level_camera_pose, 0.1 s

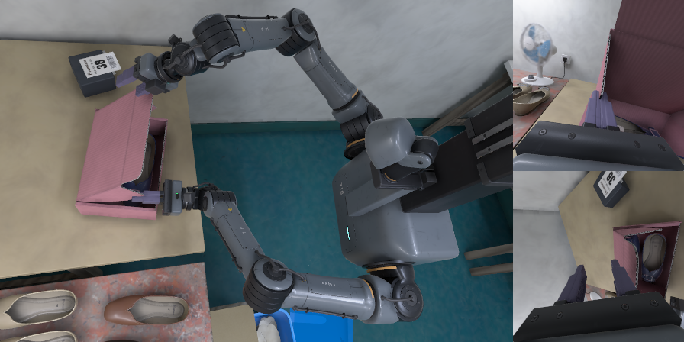R -106 812 529, -65 76 5, 76 65 7, 46. L -72 1008 301, -99 -9 -7, -7 -6 100, 2. Base. Camera 1173, 24 90 37, 97 -26 0
R474703382435576505576565507046 L482752325401491493493494600002 B500500500

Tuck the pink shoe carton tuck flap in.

R474703371438578501578562500046 L482753325401493493493494600000
